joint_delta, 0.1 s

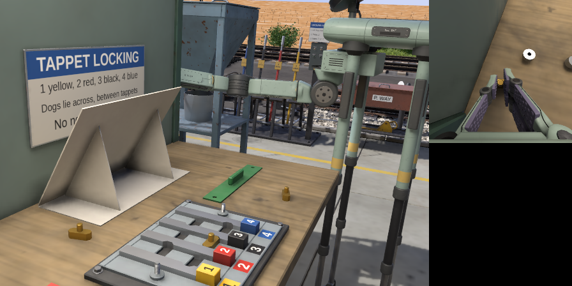R joints -14 88 -74 42 -71 77 -57, 747 539 58, -22 59 -78, 94 35 0, 11. Torso joints 603. Base. Camera -228 1715 453, 47 -84 -28, -86 -50 5

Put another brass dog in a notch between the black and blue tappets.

R498536506489509530527489
